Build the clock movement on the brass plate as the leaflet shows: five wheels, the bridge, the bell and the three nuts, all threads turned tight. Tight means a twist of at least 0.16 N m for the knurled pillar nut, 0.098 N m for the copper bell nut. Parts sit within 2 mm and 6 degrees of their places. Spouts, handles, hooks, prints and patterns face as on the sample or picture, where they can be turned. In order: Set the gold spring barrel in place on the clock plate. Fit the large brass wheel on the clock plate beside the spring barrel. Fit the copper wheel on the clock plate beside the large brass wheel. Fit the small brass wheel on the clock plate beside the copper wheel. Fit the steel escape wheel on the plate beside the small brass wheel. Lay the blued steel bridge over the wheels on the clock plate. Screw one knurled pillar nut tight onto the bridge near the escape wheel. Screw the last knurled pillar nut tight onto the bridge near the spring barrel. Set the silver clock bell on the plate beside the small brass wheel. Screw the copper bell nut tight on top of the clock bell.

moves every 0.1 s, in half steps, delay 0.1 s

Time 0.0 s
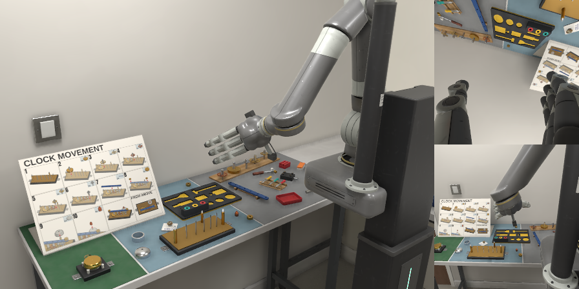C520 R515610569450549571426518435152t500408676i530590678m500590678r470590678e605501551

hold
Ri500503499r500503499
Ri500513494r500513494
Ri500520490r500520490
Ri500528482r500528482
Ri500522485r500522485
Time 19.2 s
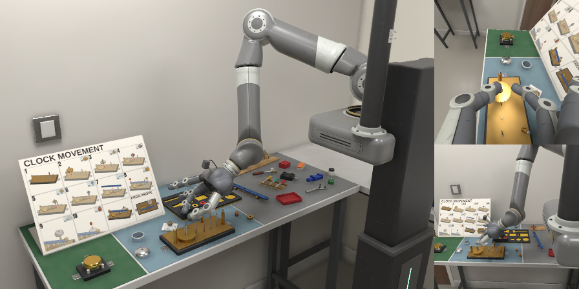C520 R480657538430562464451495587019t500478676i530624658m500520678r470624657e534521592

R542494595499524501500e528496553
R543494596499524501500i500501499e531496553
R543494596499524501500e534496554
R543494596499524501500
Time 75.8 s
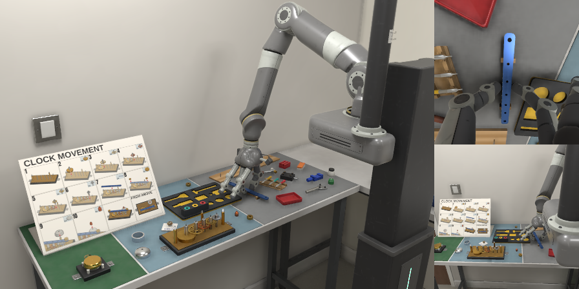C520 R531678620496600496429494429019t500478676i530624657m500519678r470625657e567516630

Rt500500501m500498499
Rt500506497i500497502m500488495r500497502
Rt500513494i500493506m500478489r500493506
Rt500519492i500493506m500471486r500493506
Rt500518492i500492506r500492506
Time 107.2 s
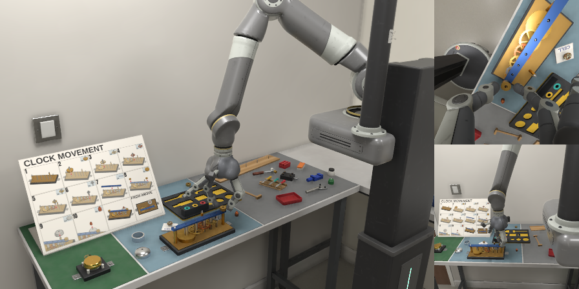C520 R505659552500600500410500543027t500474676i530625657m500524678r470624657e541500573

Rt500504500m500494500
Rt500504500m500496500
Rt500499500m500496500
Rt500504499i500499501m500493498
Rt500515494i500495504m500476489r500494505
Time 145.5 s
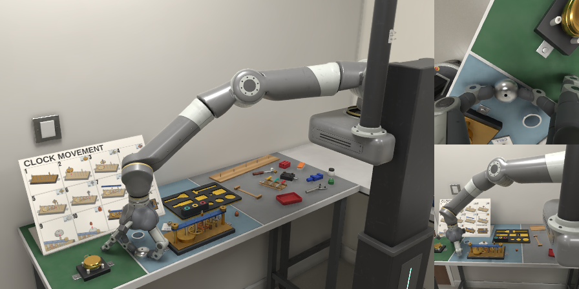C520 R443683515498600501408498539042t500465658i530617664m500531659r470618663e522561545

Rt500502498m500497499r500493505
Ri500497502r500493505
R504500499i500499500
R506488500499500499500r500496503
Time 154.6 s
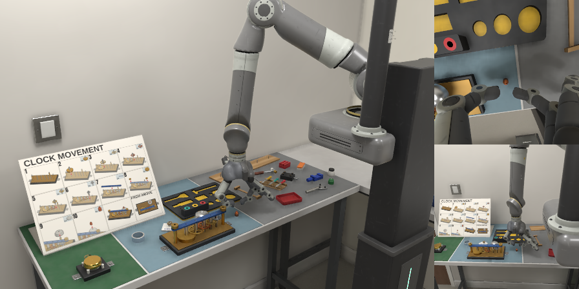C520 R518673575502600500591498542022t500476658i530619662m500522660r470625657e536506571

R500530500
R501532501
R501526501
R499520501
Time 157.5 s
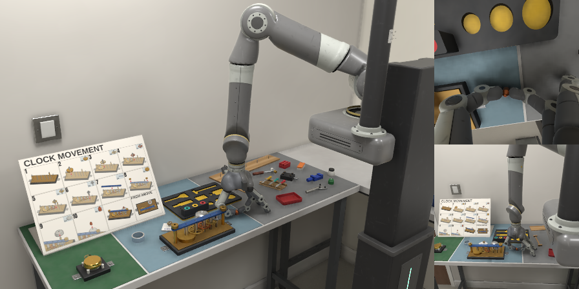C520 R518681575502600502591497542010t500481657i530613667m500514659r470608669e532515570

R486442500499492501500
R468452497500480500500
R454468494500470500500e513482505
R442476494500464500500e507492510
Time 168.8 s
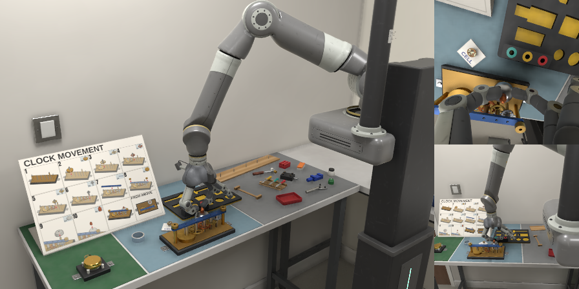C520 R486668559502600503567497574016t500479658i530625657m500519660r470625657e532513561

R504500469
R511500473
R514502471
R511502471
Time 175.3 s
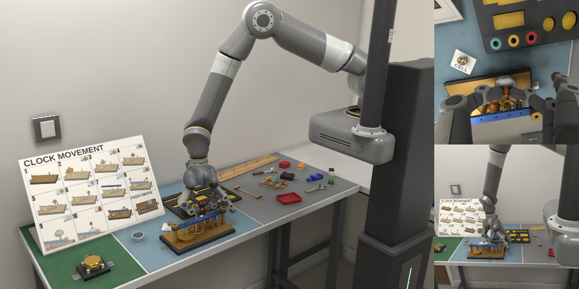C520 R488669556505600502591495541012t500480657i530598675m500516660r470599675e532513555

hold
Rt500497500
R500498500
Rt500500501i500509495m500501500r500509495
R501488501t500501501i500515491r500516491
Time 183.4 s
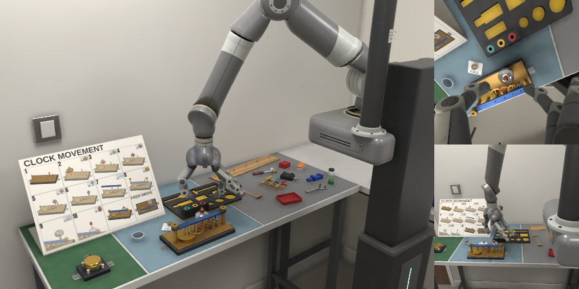C520 R489651556496600500599504512069t500453674i530625657m500546677r470624657e542497547

R544456500500500533500t500501499
R544458500499500531500
R535466503499500525500t500501500
R525476504499500517500t500499500
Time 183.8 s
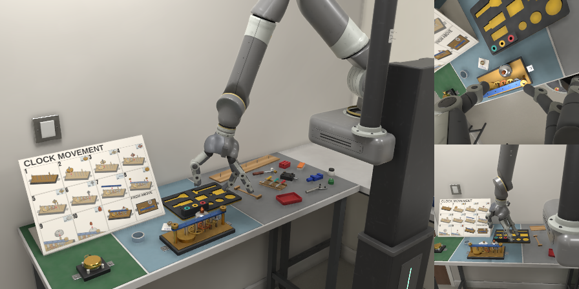C520 R496642556476597500597523512070t500452674i530625657m500546677r470624657e555484555

R513488499500500508500t500499500
hold
hold
hold
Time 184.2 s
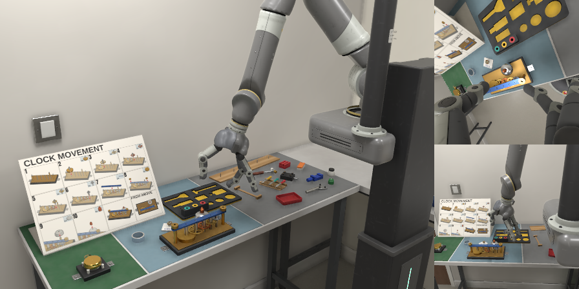C520 R501638556465594500593534512070t500452674i530625657m500546677r470624657e559480561

hold
hold
hold
hold
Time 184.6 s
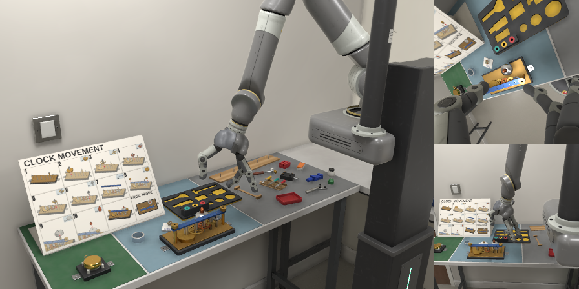C520 R501638556466594499593534512070t500452674i530625657m500546677r470624657e559480561

hold
hold
hold
hold
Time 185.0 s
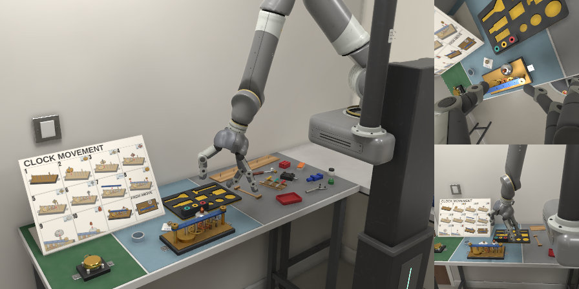C520 R501638556466594499593534512070t500452674i530625657m500546677r470624657e559480561

hold
hold
hold
hold
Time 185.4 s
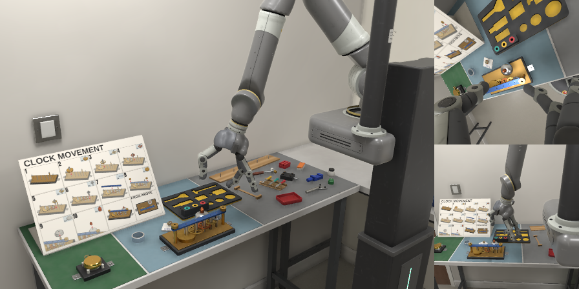C520 R501638556466594499593534512070t500452674i530625657m500546677r470624657e559480561

done
